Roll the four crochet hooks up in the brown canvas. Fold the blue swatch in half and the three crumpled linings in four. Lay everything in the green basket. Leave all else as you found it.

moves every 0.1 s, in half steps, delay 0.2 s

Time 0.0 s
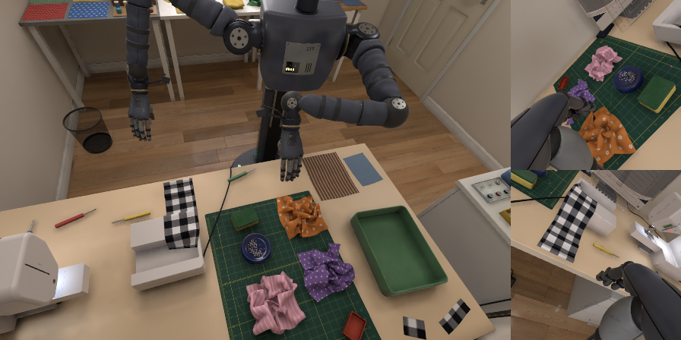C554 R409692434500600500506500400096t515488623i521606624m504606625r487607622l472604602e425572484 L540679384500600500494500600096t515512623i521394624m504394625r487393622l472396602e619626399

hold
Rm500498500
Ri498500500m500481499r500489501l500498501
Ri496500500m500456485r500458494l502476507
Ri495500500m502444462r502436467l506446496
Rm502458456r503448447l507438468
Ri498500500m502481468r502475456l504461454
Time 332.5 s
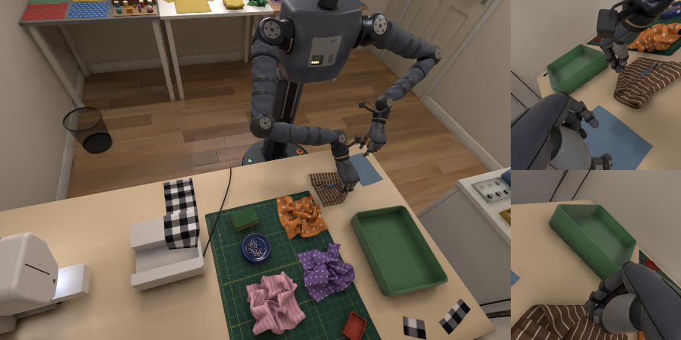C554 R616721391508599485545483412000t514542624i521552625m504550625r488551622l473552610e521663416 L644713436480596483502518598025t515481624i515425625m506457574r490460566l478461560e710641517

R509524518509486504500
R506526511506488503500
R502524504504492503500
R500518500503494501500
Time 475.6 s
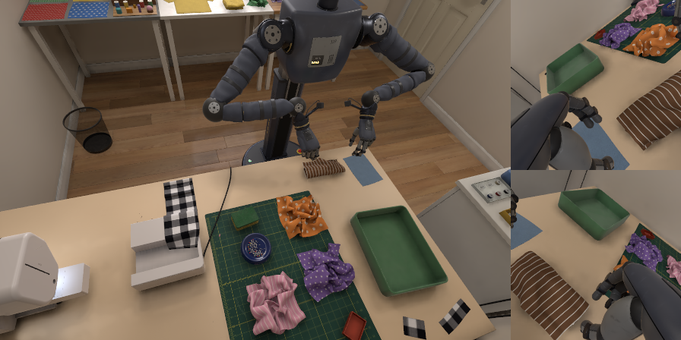C554 R575704418515599505548497412018t515523624i515570625m507543574r490540566l478540560e473659434 L629709433487598486494514599047t515483624i524422625m506422625r490460566l479461559e704654502

R476498481499484498500 L471496479505498497500
R476500481500486500500 L469498480505496497500
R479500482500486500500 L469500480505496497500r500500499
R481500481498486501500 L469500480504498495500
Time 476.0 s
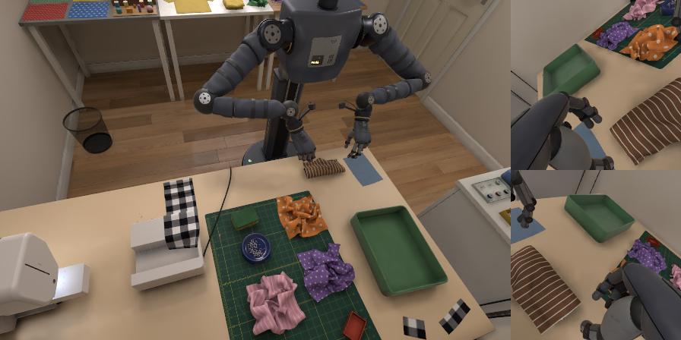C554 R570704415515599506558496418018t515523624i515570625m507543574r490540566l478540560e467652436 L622708429489599489492510599048t515485624i524422625m506421625r490460567l479461560e698660492

R481500481498484501500 L469500480504498495500
R481502481498484501500 L468500483504496495500
R480502479497486499500 L470502482504496495500e469512458
R483502480497486499500 L470506482503498496500e468510460
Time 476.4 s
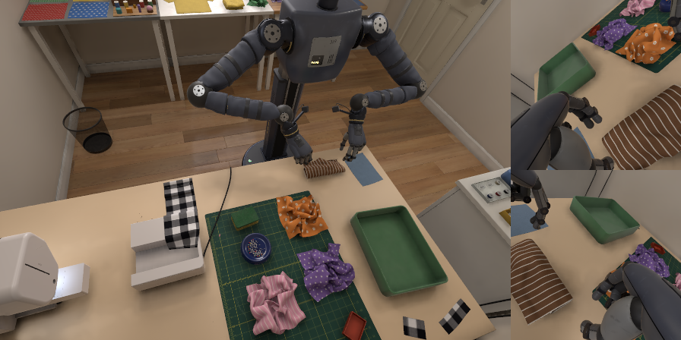C554 R566704411514599507567496425018t515523624i515570625m507543574r490540566l478540560e463646437 L615708425492599492490507599049t515485624i524422625m506421625r490460566l479461560e691664483

R482502478498486501500 L470510482503498496500
R484500477498484501500 L470512482504498495500
R484502477498484501500 L471512483504498495500
R485504476500486500500 L471514483503496496500
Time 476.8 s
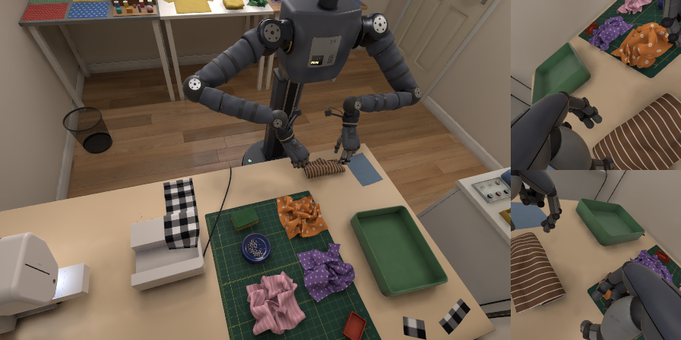C554 R562705406512599506574495433018t515523624i515570625m507543574r490540566l478540560e460642437 L609710421495600495488505599049t515485624i524422625m506421625r490460566l479461560e684667476

R485504476500486500500 L472516485504496498500
R486504478498486501500 L472518485504498498500
R489504479497486499500 L475516486503498496500
R492504480497488499500 L478514489503498496500
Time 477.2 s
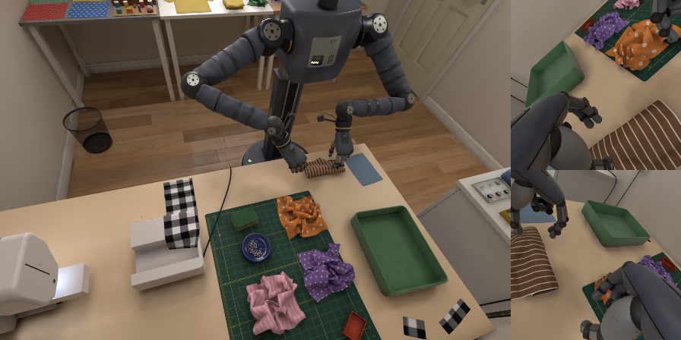C554 R558706401512599507581495442018t515523624i515570625m507543574r490540566l478540560e459639437 L603713418498600498486502599049t515485624i524422625m506421625r490460566l479461560e676670471

R492504484498492501500 L485512492
R495504491500494500500 L490510494501500497500e487498489
R499502494500496500500 L494504497
hold
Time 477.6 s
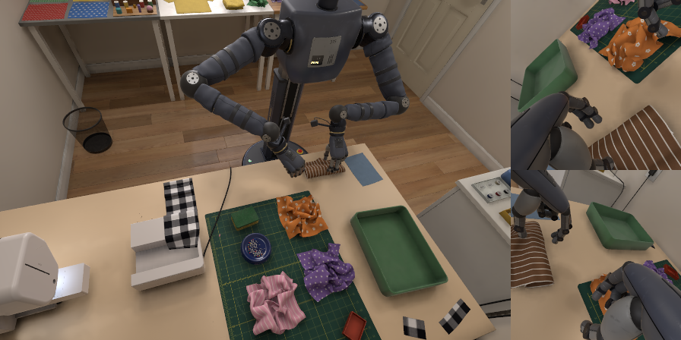C554 R556707397511599507586494449018t515523624i515570625m507543574r490540566l478540560e460638436 L599716416500600499485501599049t515485624i524422625m506421625r490460566l479461560e671671468

hold
hold
L500502500
L500504500
L500506500
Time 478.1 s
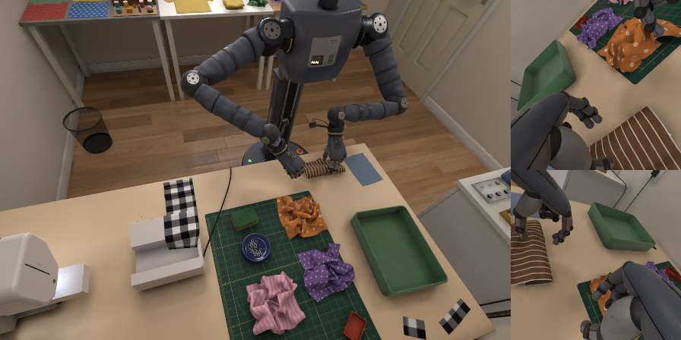C554 R556707396511599507586494450018t515523624i515570625m507543574r490540566l478540560e460638436 L598717415501600499485501599049t515485624i524422625m506421625r490460566l479461560e671671467

L501510502
L501512502
L500512500
L500510500
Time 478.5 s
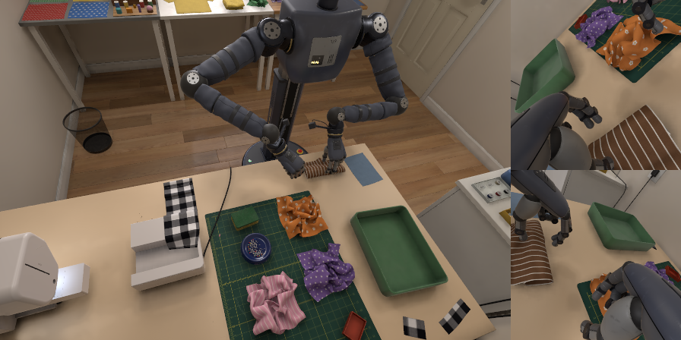C554 R556707396511599507586494450018t515523624i515570625m507543574r490540566l478540560e460638436 L598718415501600499485501599049t515485624i524422625m506421625r490460566l479461560e671671468

L500510500
L500512500
L500512500
L500510500
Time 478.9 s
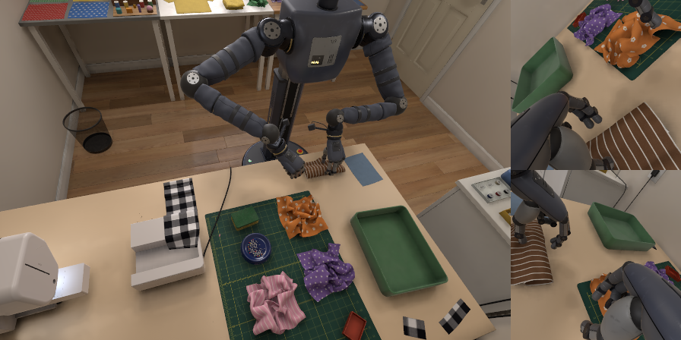C554 R556707396511599507586494450018t515523624i515570625m507543574r490540566l478540560e460638436 L598721415501600499485501599049t515485624i524422625m506421625r490460566l479461560e671672469

L500510500
L501512502
L501512502
L500512500
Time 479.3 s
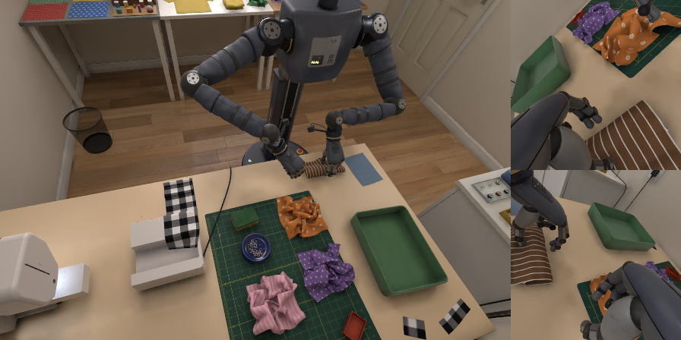C554 R556707396511599507586494450018t515523624i515570625m507543574r490540566l478540560e460638436 L598723415501600499485501599049t515485624i524422625m506421625r490460566l479461560e670673470

L500512500
L500512500
L500510500
L500510500
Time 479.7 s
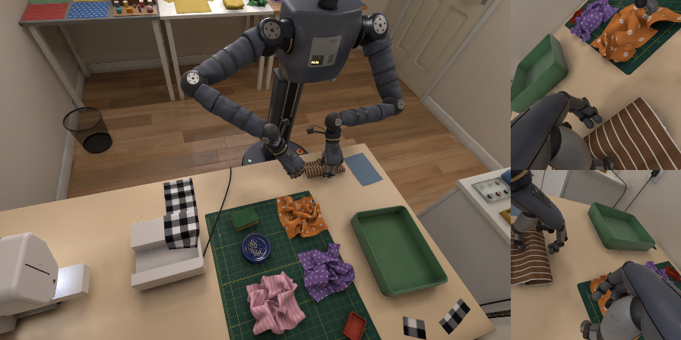C554 R556707396511599507586494450018t515523624i515570625m507543574r490540566l478540560e460638436 L598726415501600499485501599049t515485624i524422625m506421625r490460566l479461560e670674470

L501508502
hold
L500502500
hold
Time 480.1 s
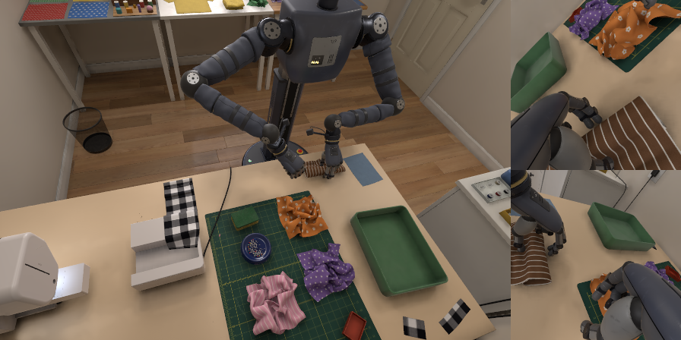C554 R556707396511599507586494450018t515523624i515570625m507543574r490540566l478540560e460638436 L598728415501600499485501599049t515485624i524422625m506421625r490460566l479461560e670674471

hold
hold
hold
Lt500495500i500505500m500505500
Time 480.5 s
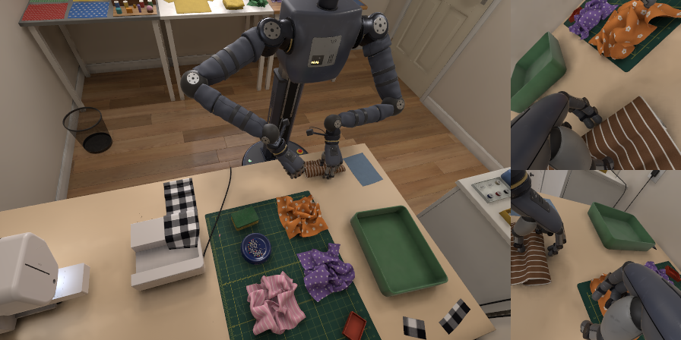C554 R556707396511599507586494450018t515523624i515570625m507543574r490540566l478540560e460638436 L598728415501600499485501599049t515485624i524422625m506421625r490460566l479461560e670675471

hold
Lt500495500i500505500m500505500
Lt500496500i500505500m500505500
Lt500496500i500505500m500505500
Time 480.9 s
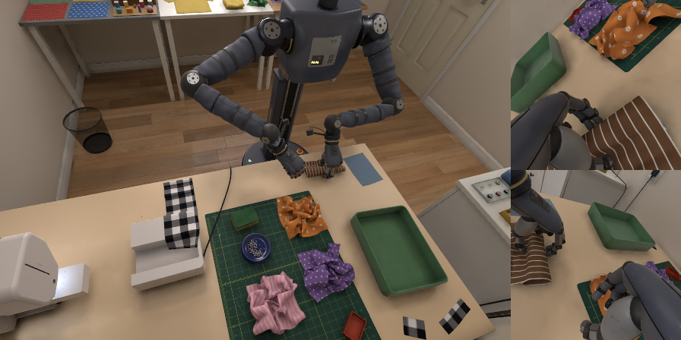C554 R556707396511599507586494450018t515523624i515570625m507543574r490540566l478540560e460638436 L598728415501600499485501599040t515481624i524426625m506426625r490460566l479461560e670675471

Lt500496500i500505500m500505500
Lt500495500i500505500m500505500
Lt500495500i500505500m500505500
Lt500495500i500505500m500505500
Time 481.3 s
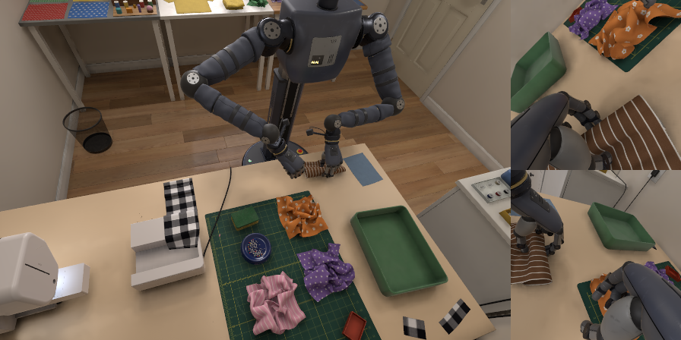C554 R556707396511599507586494450018t515523624i515570625m507543574r490540566l478540560e460638436 L598728415501600499485501599030t515477625i524432625m506432625r490460566l479461560e670675471

Lt500495500i500505500m500505500
Lt500493500i500506500m500506500
Lt500495499i500507499m500506499
Lt500497499i500508499m500507499
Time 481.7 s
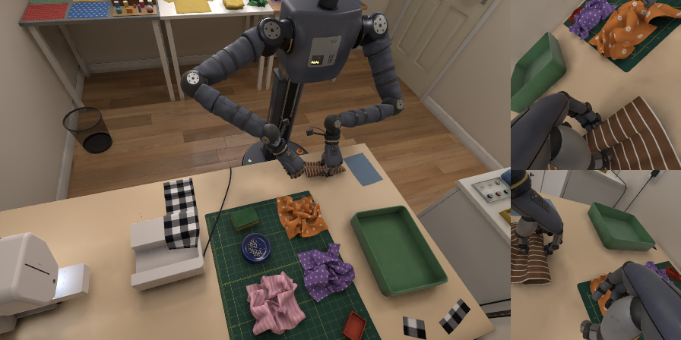C554 R556707396511599507586494450018t515523624i515570625m507543574r490540566l478540560e460638436 L598728415501600499485501599025t515476625i524436626m506435626r490460566l479461560e670675471

Li499505499m500508499
Li499502499
Lm500508499
Lt500490499i499505499m500504498l500500499
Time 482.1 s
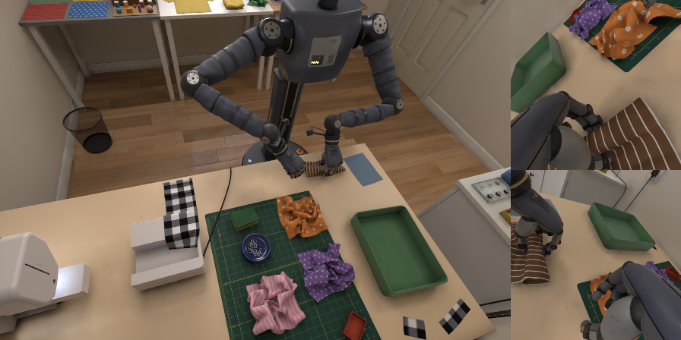C554 R556707396511599507586494450018t515523624i515570625m507543574r490540566l478540560e460638436 L598728415501600499485501599025t515479625i524439626m507439627r490460566l479461560e670675471

Lt500488498m499505497r500500497l501500497
Li500506499
Lt501487497m499506497r500500497
Lr500500497l500500497
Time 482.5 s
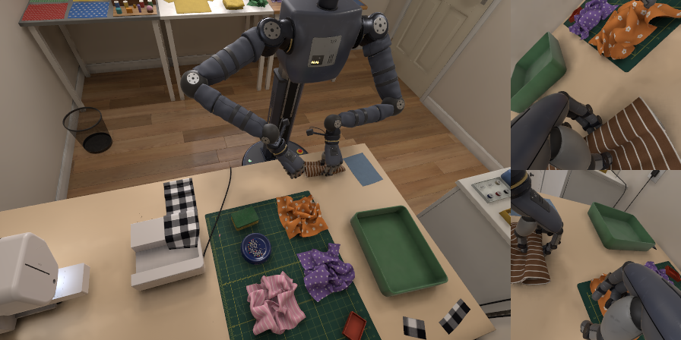C554 R556707396511599507586494450018t515523624i515570625m507543574r490540566l478540560e460638436 L598728415501600499485501599024t515478625i524440626m506439627r490460564l479461558e670675471

hold
Lr500499498
Lr500499498l500499499
Ll500499499
Lr500499499
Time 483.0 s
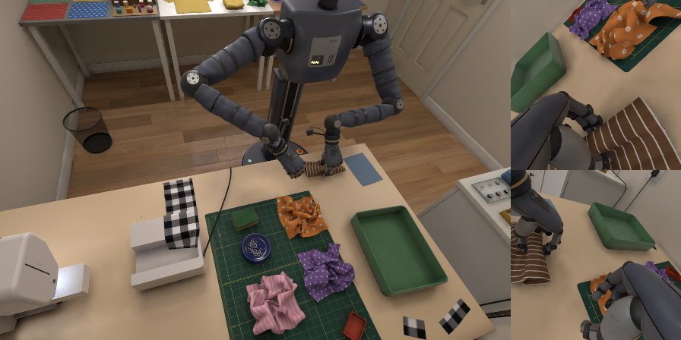C554 R556707396511599507586494450018t515523624i515570625m507543574r490540566l478540560e460638436 L598728415501600499485501599024t515478625i525440626m506439626r490459559l478460554e670675471

Ll500499499
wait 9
L500496500
L500490500
L500484500e504492491
L501478502
L500474500
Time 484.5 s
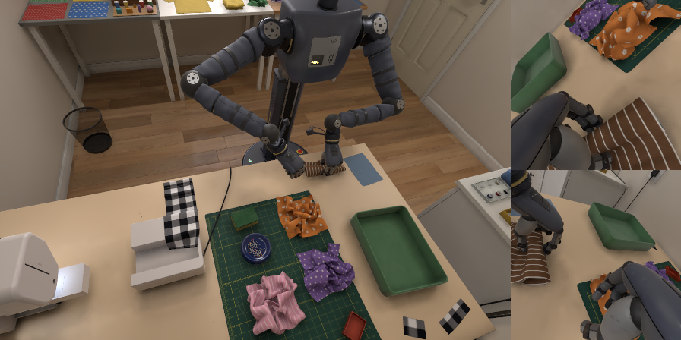C554 R556707396511599507586494450018t515523624i515570625m507543574r490540566l478540560e460638436 L598727415501600499485501599023t515478625i525440626m506440626r490459559l478459553e670674470

L500470500497498499500
L498474501493498499500
L498478501490500498500
L501480502489500497500
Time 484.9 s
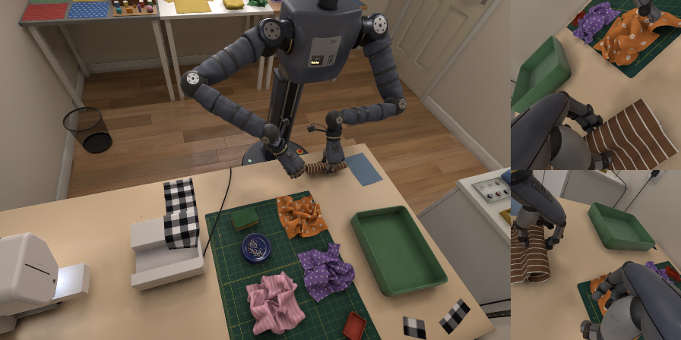C554 R556707396511599507586494450018t515523624i515570625m507543574r490540566l478540560e460638436 L598722415501600499485501599023t515478625i525440626m506440626r490459559l478459553e671673469

L501482502487500498500
L500484500487500498500
L502484499489500497500
L502484499488500495500
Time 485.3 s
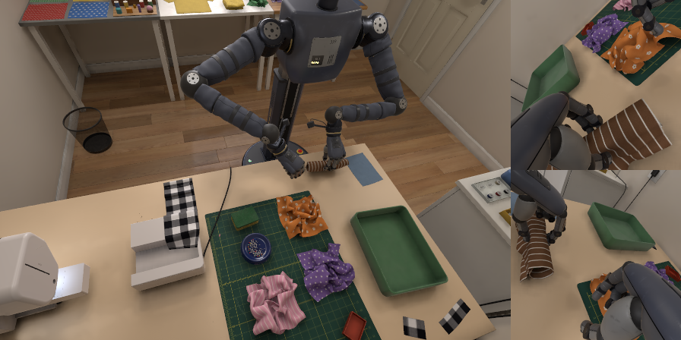C554 R556707396511599507586494450018t515523624i515570625m507543574r490540566l478540560e460638436 L598717415503599489485511598023t515478625i525440626m506440626r490459559l478459553e671673469

L502484499487498496500e500496496
L502486499487498498500
L501488497487500498500
L503490496489500497500
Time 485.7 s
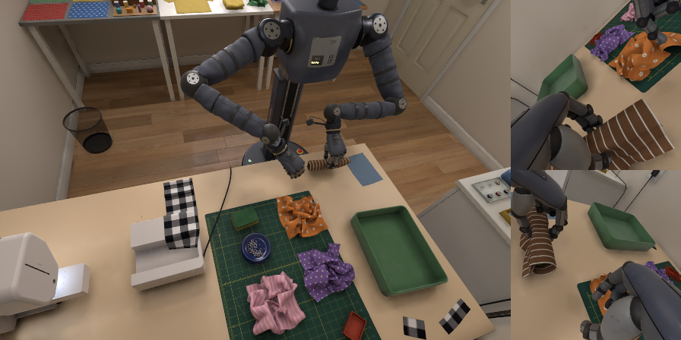C554 R556707396511599507586494450018t515523624i515570625m507543574r490540566l478540560e460638436 L599714415506598480484521597023t515478625i525440626m506440626r490459559l478459553e671672469

L503490496489500497500
L503492496487500498500
L503494496487500498500
L503496496489500497500
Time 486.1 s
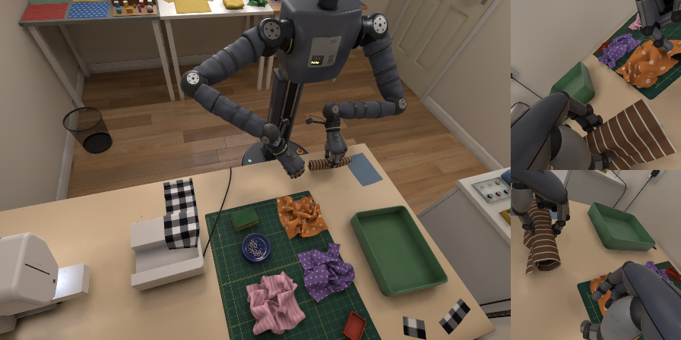C554 R556707396511599507586494450018t515523624i515570625m507543574r490540566l478540560e460638436 L599711413508596472485529594023t515478625i525440626m506440626r490459559l478459553e671672469

L503498496492500497500
L502500499495498498500
L502500499495498498500
L500500500497500499500
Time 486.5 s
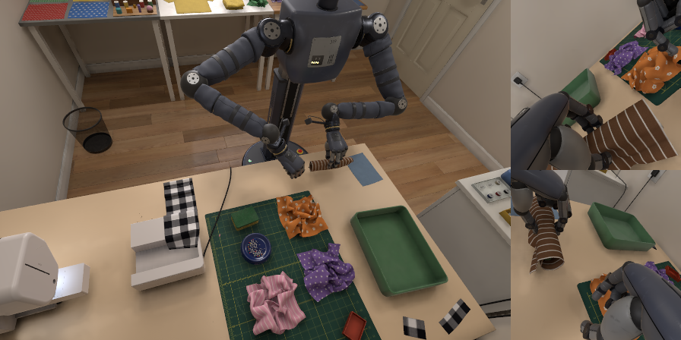C554 R556707396511599507586494450018t515523624i515570625m507543574r490540566l478540560e460638436 L600711412509593465485536592023t515478625i525440626m506440626r490459559l478459553e671673470

hold
hold
L500498500
hold
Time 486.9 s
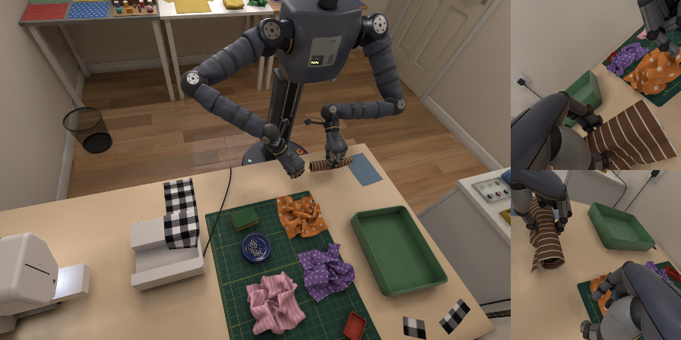C554 R556707396511599507586494450018t515523624i515570625m507543574r490540566l478540560e460638436 L600711412510593464485538591023t515478625i525440626m506440626r490459559l478459553e671673470

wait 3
R500498500 L503494496
R501496497 L507490492
R502494495 L514482484497500499500
R503492494 L518476477e515480490
R504490491 L521470471497500499500e516474487
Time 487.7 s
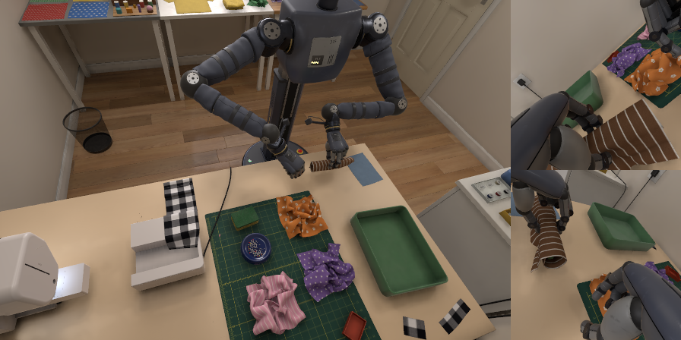C554 R556706396511599507586494450018t515523624i515570625m507543574r490540566l478540560e460638436 L601709411510593463485538591023t515478625i525440626m506440626r490459559l478459553e672672470

R505490488 L525466466e518474491
R505490488 L528466463497498499500e519476493
R503490489 L528468463496498500500e519476493
R503488489 L530470462e520476494
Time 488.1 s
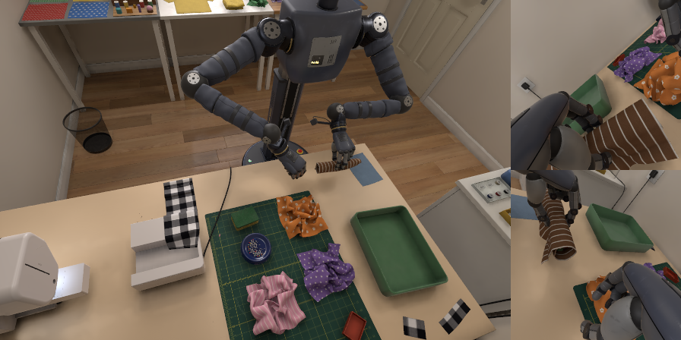C554 R557704394511599507586494450018t515523624i515570625m507543574r490540566l478540560e461638434 L606703404511592462485540591023t515478625i525440626m506440626r490459559l478459553e676667467

R505488488 L531470459496500500500e520476494
R506488490 L531474459496500500500
R506490490 L531476459
R505490488 L532482458497498499500
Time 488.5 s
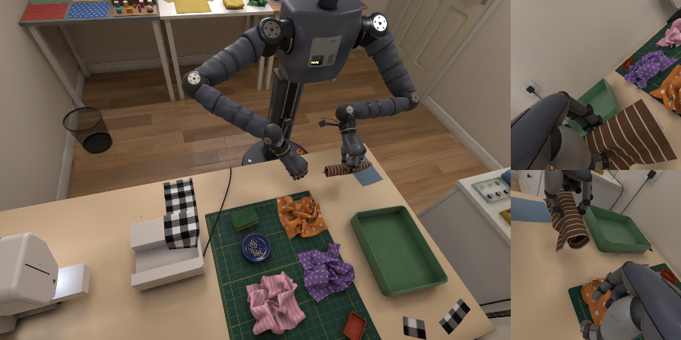C554 R558702391511599507586494450018t515523624i515570625m507543574r490540566l478540560e462637433 L612696395511591459485542589023t515478625i525440626m506440626r490459559l478459553e680662466

R503488489e505494493 L531484457496498500500
R503488489e504488491 L533488456496500500500
R505488488e505496493 L533488456496500500500
R505488488e504502495 L533490456
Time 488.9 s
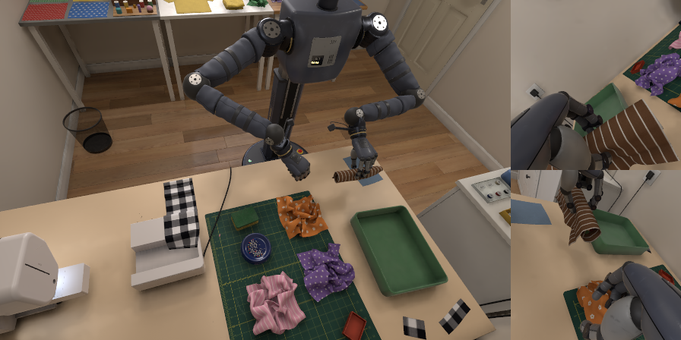C554 R559699389511599507586494450018t515523624i515570625m507543574r490540566l478540560e463636432 L619693386511590457484544588023t515478625i525440626m506440626r490459559l478459553e682658466

R503490489e504500495 L533490456497500499500
R503490489e505496493 L533492456495500498500
R505488488 L533492456
R506488490 L533492456497498499500e503484492
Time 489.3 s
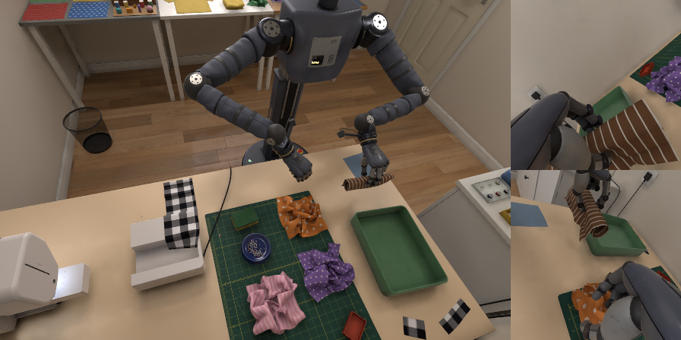C554 R560697387511599507586494450018t515523624i515570625m507543574r490540566l478540560e464636430 L626691376512589455484546587023t515478625i525440626m506440626r490459559l478459553e684655465

R505488488 L533494456497498499500e502482490
R503490489 L531496455496500500500
R503490489 L530496453
R505488488 L530496453496500500500
